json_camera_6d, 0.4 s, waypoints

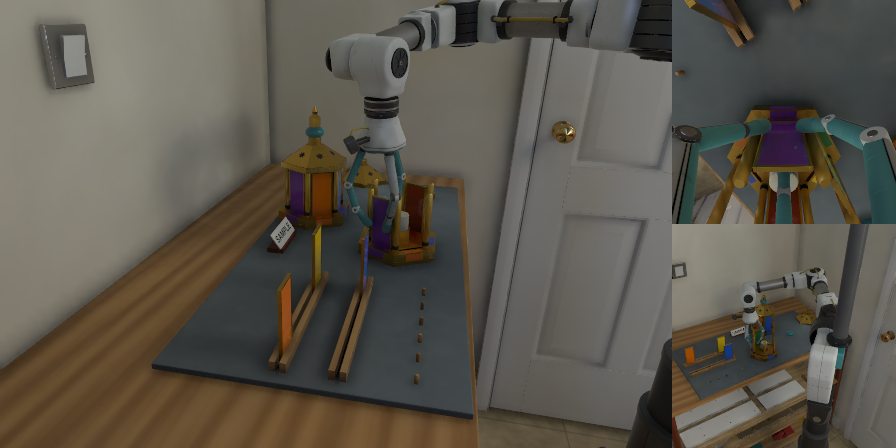R 85 -4 939, 4 90 43, -31 -40 86, 33, tips 0 -23 200, 19 11 199, -20 12 200. Base. Camera 441, 2 -92 -38
{"arm": {"position": [0.085, -0.004, 0.939], "rotation": [-0.950, 0.164, -0.265, -0.310, -0.402, 0.862], "gripper": 0.033, "thumb": [0.000, -0.023, 0.200], "index": [0.019, 0.011, 0.199], "middle": [-0.020, 0.012, 0.200]}, "base": [0.000, 0.000, 0.000]}

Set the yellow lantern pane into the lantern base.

{"arm": {"position": [0.085, -0.032, 0.927], "rotation": [-0.950, 0.164, -0.265, -0.310, -0.402, 0.862], "gripper": 0.034, "thumb": [0.000, -0.023, 0.200], "index": [0.020, 0.012, 0.199], "middle": [-0.021, 0.012, 0.200]}, "base": [0.000, 0.000, 0.000]}
